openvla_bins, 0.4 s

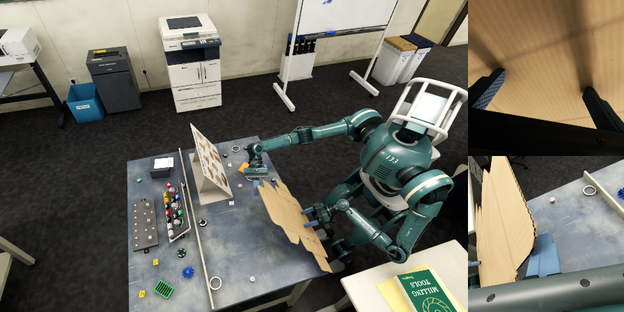R 104 175 1181, 2 100 -9, -100 1 -5, 0. L 381 340 1358, -88 39 25, -11 35 -93, 110. Base. Camera 2009, 1 -68 -73

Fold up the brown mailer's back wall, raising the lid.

150 112 121 127 110 124 0 127 129 128 144 146 126 255 128 128 128
